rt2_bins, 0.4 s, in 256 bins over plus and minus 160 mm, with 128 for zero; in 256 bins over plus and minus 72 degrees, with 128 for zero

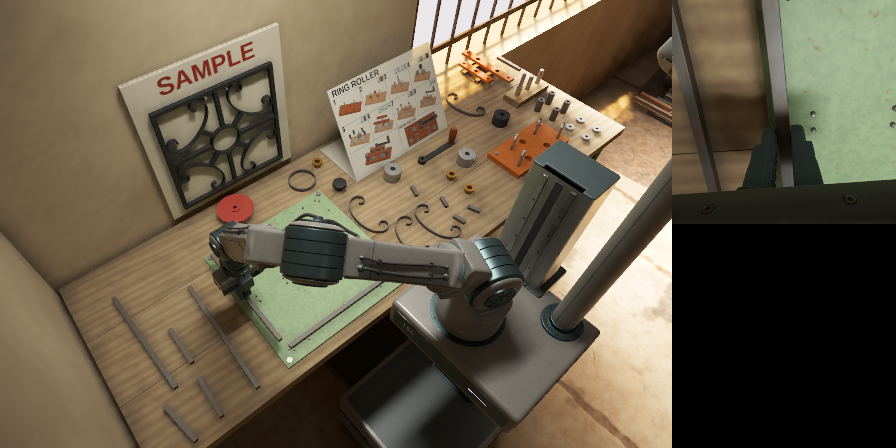R 391 -424 63, 1 0 -100, -100 1 -1, 12. Base. Camera 612 193 1134, -40 -47 -79, -76 65 0

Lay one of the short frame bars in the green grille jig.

0 117 129 117 128 128 128 255 128 128 128
